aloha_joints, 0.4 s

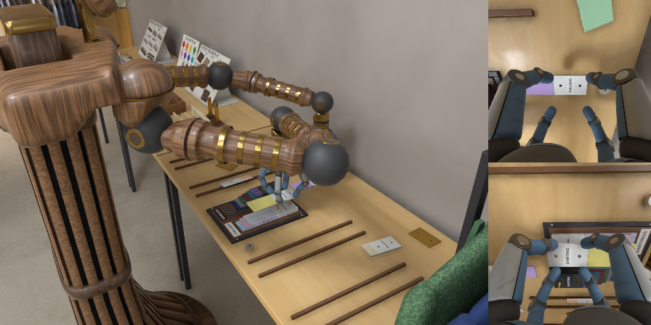R joints 53 87 -103 127 79 -82 -57, 536 -192 95, 1 0 -100, -67 74 0, 68, tips 0 -44 178, 45 -3 178, -2 44 178, -44 2 178. L joints 5 81 -95 62 85 -82 -81, 782 -87 59, 0 1 -100, 75 66 0, 92, tips 0 56 179, 55 0 179, 0 -56 179, -55 0 179. Torso joints 344. Base. Camera -183 -1224 928, 42 76 -49, 86 -50 -4
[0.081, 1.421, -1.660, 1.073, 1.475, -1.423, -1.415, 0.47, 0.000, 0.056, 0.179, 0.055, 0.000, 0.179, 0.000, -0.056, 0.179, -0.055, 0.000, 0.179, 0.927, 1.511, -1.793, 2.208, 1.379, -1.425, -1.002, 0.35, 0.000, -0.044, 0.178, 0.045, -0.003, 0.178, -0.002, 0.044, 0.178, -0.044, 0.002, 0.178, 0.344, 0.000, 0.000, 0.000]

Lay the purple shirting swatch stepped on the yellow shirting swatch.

[0.081, 1.416, -1.662, 1.073, 1.469, -1.417, -1.418, 0.47, 0.000, 0.055, 0.179, 0.056, 0.000, 0.179, 0.000, -0.056, 0.179, -0.055, 0.000, 0.179, 0.939, 1.505, -1.791, 2.210, 1.377, -1.415, -1.012, 0.27, 0.000, -0.041, 0.177, 0.039, 0.000, 0.176, 0.000, 0.038, 0.176, -0.038, 0.000, 0.176, 0.344, 0.000, 0.000, 0.000]
